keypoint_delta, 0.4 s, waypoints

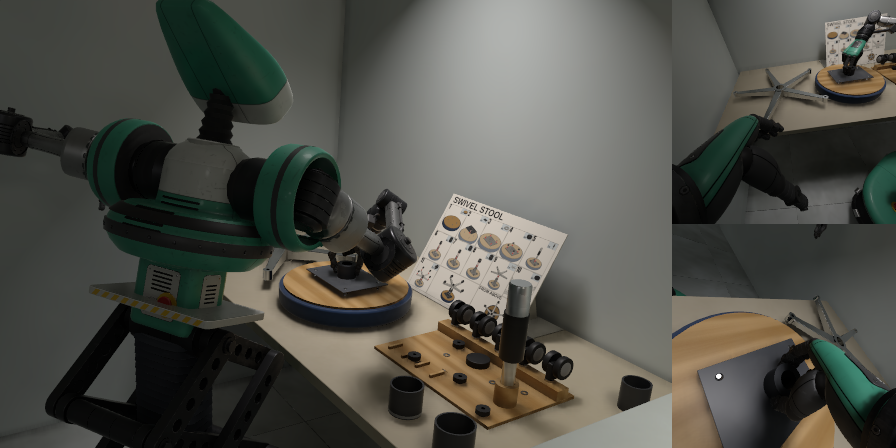R 63 663 1773, -1 100 -1, -91 0 41, 39, tips 13 19 124, 24 73 125, 5 74 125, -10 43 56, -22 42 51. L -550 532 1846, 34 88 -35, -71 0 -70, 96, tips 15 12 123, 21 -106 124, 4 -106 125, -12 -107 122, -28 -104 102. Base. Camera 761, 2 29 96, 100 -5 0

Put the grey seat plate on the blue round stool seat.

R500506499487499507513499495t507550477i497474492m501473488r500500500l500500500 L500499500500501499500502499 B500500501
